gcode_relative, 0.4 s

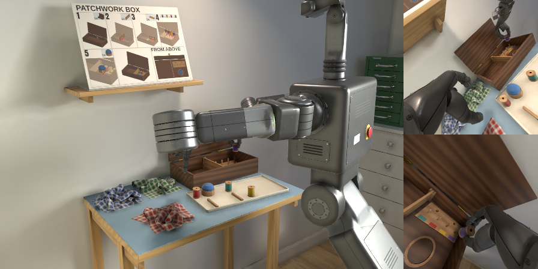R 545 -279 113, -3 -13 -99, 97 -23 0, 21, tips 15 29 124, 24 65 126, 7 64 125, -10 42 57, -22 41 52. L 462 176 172, 26 -21 -94, -73 60 -34, 73, tips 15 -2 125, 24 -90 126, 6 -91 125, -10 -40 66, -21 -39 60. Base. Camera -393 1082 604, 62 -74 -26, -77 -64 -2

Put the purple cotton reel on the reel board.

T1 G91 G1 X9.2 Y-5.2 Z-23.9 A0.0 B0.0 C-0.6 S5.5
T2 G91 G1 X0.0 Y0.0 Z0.0 A0.0 B0.0 C0.0 S73.3
